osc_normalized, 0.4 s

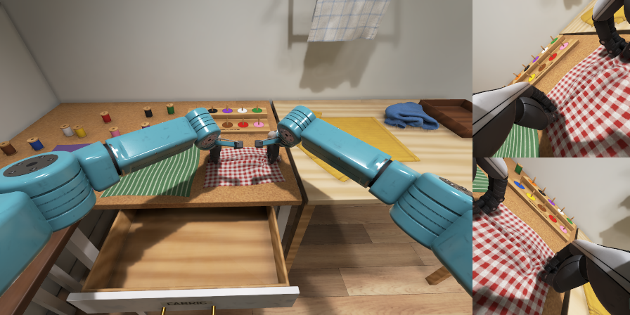R 718 -119 815, 1 0 -100, 100 4 1, 0, tips 19 43 122, 22 58 126, 4 56 125. L 708 67 814, 0 0 -100, -100 -4 0, 0, tips 16 -52 121, 21 -66 124, 4 -65 124. Base. Head 0 40. Camera 201 0 1260, 76 0 -64, 0 -100 0

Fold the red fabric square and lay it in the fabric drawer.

[0.004, -0.001, 0.101, 0.000, 0.000, 0.000, 1.00, 0.000, 0.000, 0.000, 0.000, 0.000, 0.000, 0.000, 0.000, 0.000, -0.001, 0.001, 0.098, 0.000, 0.000, 0.000, 1.00, 0.003, -0.006, -0.002, 0.000, 0.000, 0.000, 0.000, 0.000, 0.000, 0.000, 0.000, 0.000, 0.000, 0.000]
